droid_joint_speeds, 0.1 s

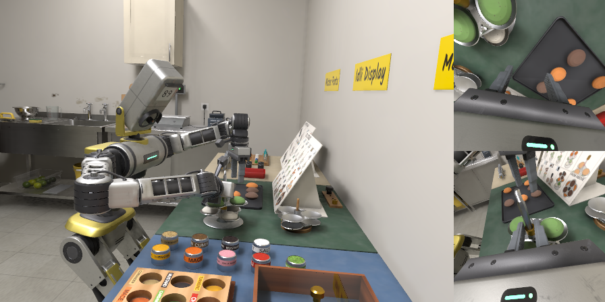R joints 92 61 -93 110 -29 44 -69, 416 -72 108, 1 93 -36, 100 -1 0, 20. L joints 107 28 -84 96 -73 102 -76, 421 89 121, -1 0 -100, -56 83 0, 66. Torso joints 271. Base. Camera 711 -1140 441, -26 95 -17, 96 27 4

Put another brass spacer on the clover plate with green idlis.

[-0.01, 0.00, 0.01, 0.01, 0.00, -0.01, -0.01, 0.64, 0.00, 0.00, 0.00, 0.00, 0.00, 0.00, 0.00, 0.40, 0.000, 0.000, 0.000, 0.00]
